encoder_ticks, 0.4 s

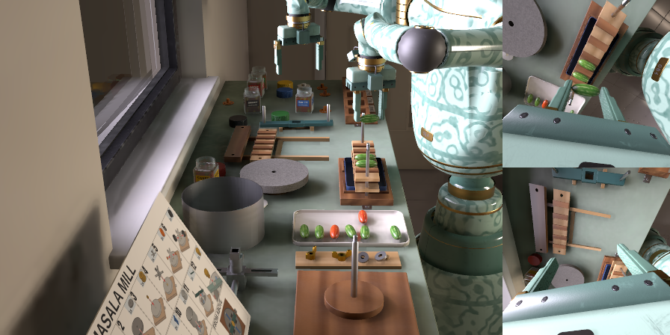R joints 97 68 -77 123 140 -125 10, 397 -300 250, 0 1 -100, -100 1 0, 110. L joints 106 19 -94 122 127 -102 37, 337 28 204, 1 0 -100, -99 14 -1, 51. Torso joints 319. Base. Camera 1072 1487 774, -26 -88 -40, -95 29 -4
3150,2817,1176,3446,3645,628,2164,110,3250,2259,973,3438,3489,885,2467,51,319,0,0,2048

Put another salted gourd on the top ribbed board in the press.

3149,2817,1176,3447,3644,630,2162,110,3120,2144,948,3371,3358,879,2365,49,319,0,0,2048
